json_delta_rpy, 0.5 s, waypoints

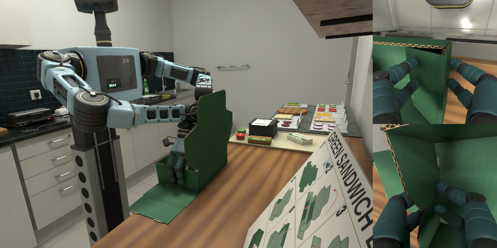R 469 -127 888, 0 -43 -90, 4 90 -43, 0, tips 18 -6 130, 19 8 130, -19 5 127, -19 -9 129. L 429 87 921, 0 -26 -96, -2 96 -26, 42, tips 18 28 131, 19 -31 131, -19 -31 131, -19 27 131. Base. Camera 860 -671 1247, -52 81 -25, 85 53 -6

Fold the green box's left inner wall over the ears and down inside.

{"right": {"position": {"x": 0.2, "y": -0.7, "z": -0.8}, "rotation": {"roll": 2.6, "pitch": -0.6, "yaw": 0.5}, "thumb": {"thumb_x": -0.1, "thumb_y": 11.3, "thumb_z": -5.6}, "index": {"index_x": 0.0, "index_y": -13.3, "index_z": -6.0}, "middle": {"middle_x": 0.0, "middle_y": -10.1, "middle_z": -4.6}, "ring": {"ring_x": 0.0, "ring_y": 14.2, "ring_z": -6.4}}, "left": {"position": {"x": 0.6, "y": 7.0, "z": -19.7}, "rotation": {"roll": 10.1, "pitch": -0.1, "yaw": 0.0}, "grip": 0.27, "thumb": {"thumb_x": 0.0, "thumb_y": -4.3, "thumb_z": -1.6}, "index": {"index_x": 0.0, "index_y": 8.4, "index_z": -0.7}, "middle": {"middle_x": 0.0, "middle_y": 8.3, "middle_z": -1.3}, "ring": {"ring_x": 0.0, "ring_y": -6.2, "ring_z": -1.8}}}
